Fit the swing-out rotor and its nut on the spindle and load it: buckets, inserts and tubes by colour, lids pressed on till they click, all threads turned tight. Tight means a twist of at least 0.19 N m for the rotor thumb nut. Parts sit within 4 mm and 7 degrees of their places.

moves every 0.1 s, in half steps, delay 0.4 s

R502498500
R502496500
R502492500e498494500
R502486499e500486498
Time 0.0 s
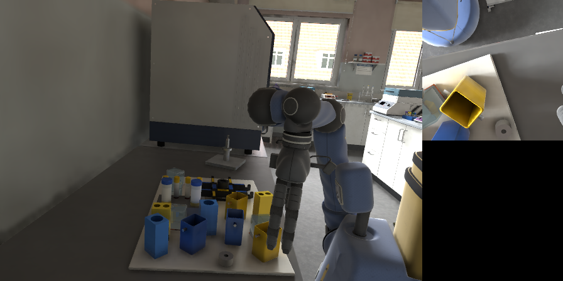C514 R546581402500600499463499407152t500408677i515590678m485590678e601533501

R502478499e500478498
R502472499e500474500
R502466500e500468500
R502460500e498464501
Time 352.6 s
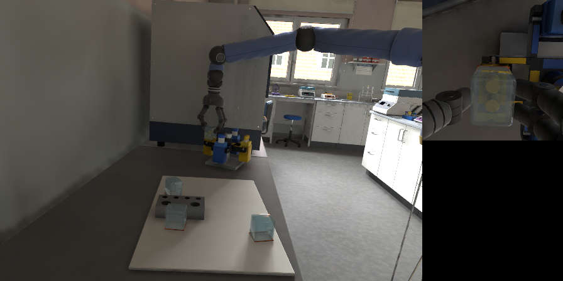C514 R506574618499600501589501454041t500467676i515531678m485531678e612457617

Rt500498500
R503492497i500502500
R503474495m500501500
R501454486500498500500t500499500i500501500
R499446469
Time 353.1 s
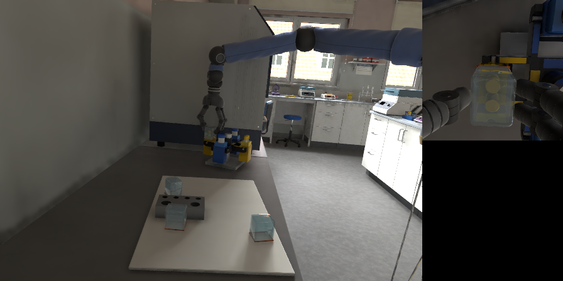C514 R506575617499600501589501454048t500464676i515534678m485535678e612457617

R496452448500496500500t500495500i500505500m500504500
R492468422500494500500t500491500i500509500m500509500e475486475
R487484400500494500500m500508500e465490467
R485494383500494498500e460498462
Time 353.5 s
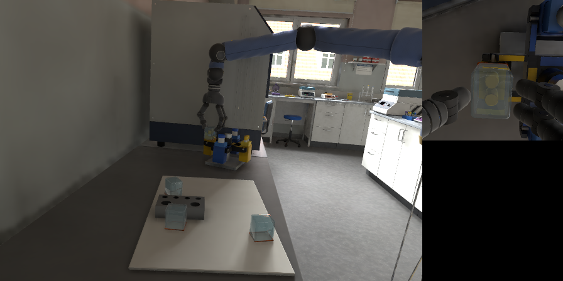C514 R506570617499600501589501455050t500463676i515536678m485536678e613455617

R484496377499492498500e455500456
R486498371498492500500
R485496373500492500500
R485496373500492500500
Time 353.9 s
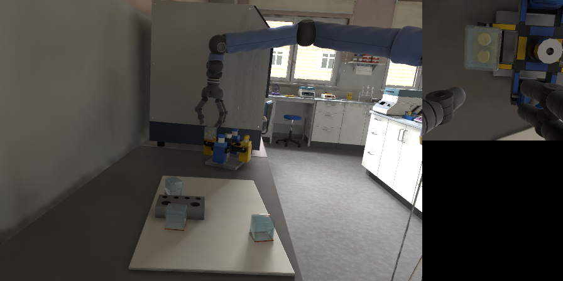C514 R503563598499600501591501458066t500455676i515543678m485543678e608450612

R484496371498492500500e449500440
R484496371498492500500
R486496371500490500500e450496433
R485498373500490500500e451480422
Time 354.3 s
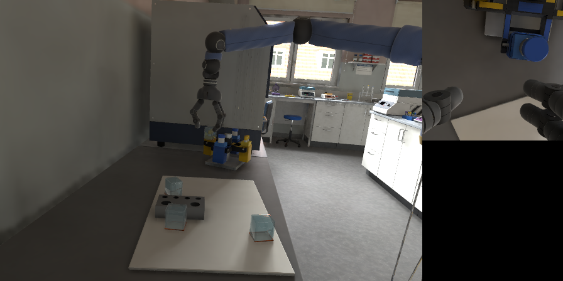C514 R500564575500600501593501463068t500454676i515544678m485544678e601450605

R485496373498492500500e450484418
R485494373498492501500e451498420
R485498373500492502500e454506419
R485500375500492500500e453512413
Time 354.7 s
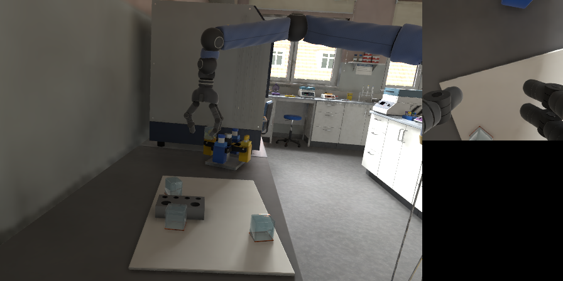C514 R495564544500600501595501470068t500454676i515544678m485544678e588446587

R485502373498492500500e454514409
R484506371498492500500e459512406
R483506375500492502500e460518402
R484510377500492502500e464520401
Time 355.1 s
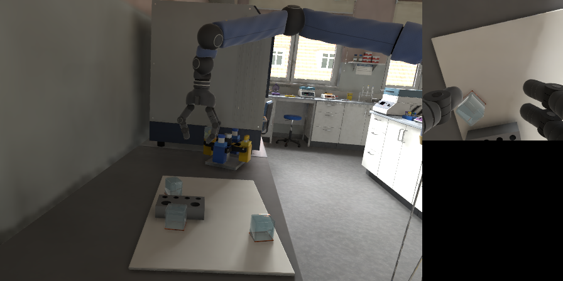C514 R491564516499600501597501476068t500454676i515544678m485544678e578445570

R487514382500492502500e467524399
R488518388500492500500
R488520396500494500500
R488526403500494502500
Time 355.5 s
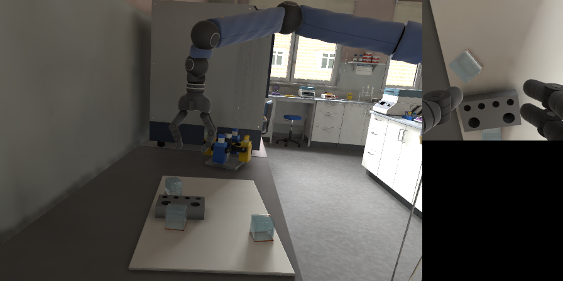C514 R487566489500600500598500482068t500454676i515544678m485544678e570447549

R490532411500494502500
R492536422500494502500
R494542433500496502500
R494544449500496502500
